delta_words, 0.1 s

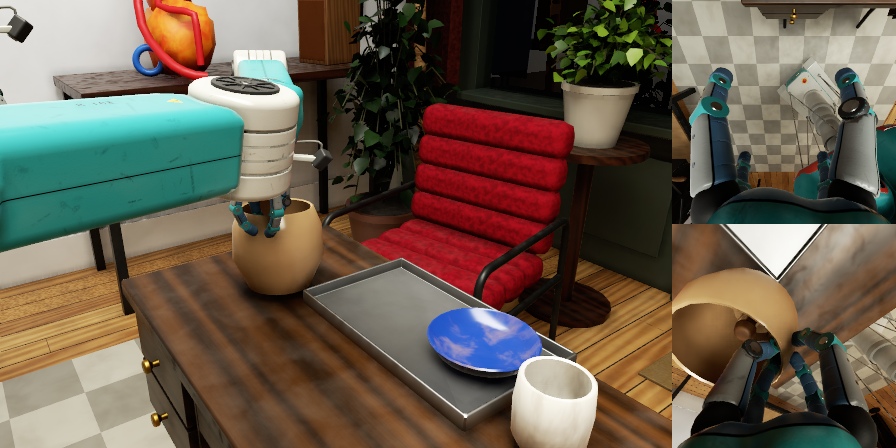R -109 316 760, -3 100 -4, -84 -5 -54, 11, tips 0 -8 124, 18 0 123, 0 16 123, -5 0 122. L -444 142 647, 0 100 0, 98 0 -19, 126, tips 0 73 123, 73 0 123, 0 -73 123, -73 0 123. Camera 443, 0 38 92, 100 1 0

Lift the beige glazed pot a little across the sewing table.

R left 22 up 1 near 20 tipnear 3 tipleft 1 close 11t500507496i492500497m500493497r506500496 L right 0 tipaway 0
